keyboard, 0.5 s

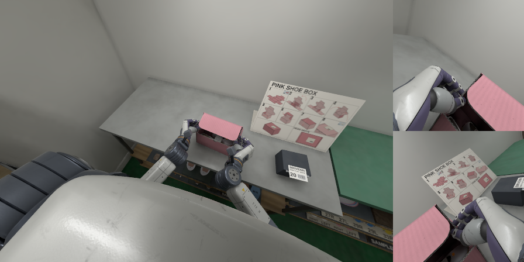R 200 537 321, -7 41 91, 99 -8 11, 2, tips 15 37 125, 21 57 126, 4 53 124, -12 51 121, -28 51 109. L 18 537 407, 75 41 51, 53 8 -84, 1, tips 15 -39 125, 20 -56 126, 5 -54 125, -13 -56 120, -27 -59 109. Base. Head 21 56. Camera 1534, 0 83 57, 100 0 0

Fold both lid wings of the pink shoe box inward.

R> a2 r4 s22 z48 thumb 0 -34 0 index 0 32 0 middle 0 30 1 ring 0 32 1 little 0 33 0 L> x1
